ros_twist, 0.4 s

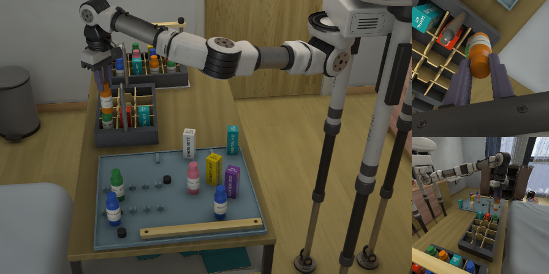R 884 -38 215, 0 0 -100, 65 76 0, 23. Base. Camera 747 1297 959, -10 -81 -58, -99 12 0

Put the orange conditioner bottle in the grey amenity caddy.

twist: {linear: {x: 0.014, y: -0.166, z: -0.019}, angular: {x: 0.00, y: 0.01, z: 0.71}}
gripper: {position: 0.020}
cmd_vel: {linear: {x: 0.000, y: 0.000}, angular: {z: 0.000}}
